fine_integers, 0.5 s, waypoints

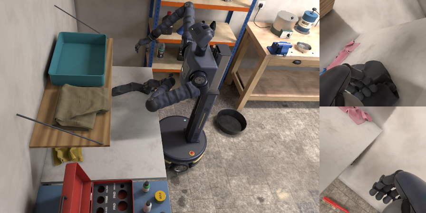R 395 -441 895, 9 1 -100, 99 10 9, 55, tips 15 12 124, 21 82 125, 4 82 125, -13 82 122, -27 84 109. L 350 -55 824, 26 -13 -96, -85 43 -29, 42, tips 15 -18 124, 21 -75 125, 4 -75 125, -13 -75 122, -28 -77 109. Base. Camera 598 1382 2204, -17 -66 -73, -99 10 13
39464,-44122,89482,20654,22867,1023,5499,1507,1173,12448,2074,8175,12534,388,8170,12543,-1251,8207,12163,-2745,8439,10932,34986,-5515,82378,-15564,25180,-3786,4198,1476,-1819,12426,2100,-7515,12525,426,-7519,12538,-1262,-7538,12205,-2761,-7732,10947,0,0,0

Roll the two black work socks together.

39464,-44121,89483,20655,22867,1023,5497,1509,1190,12449,2081,8189,12557,392,8246,12548,-1271,8172,12155,-2723,8375,10923,35227,-5525,82382,-15567,25180,-3784,2147,1484,-2591,12426,2100,-6800,12528,426,-6796,12542,-1262,-6613,12158,-2761,-6832,10947,0,0,0
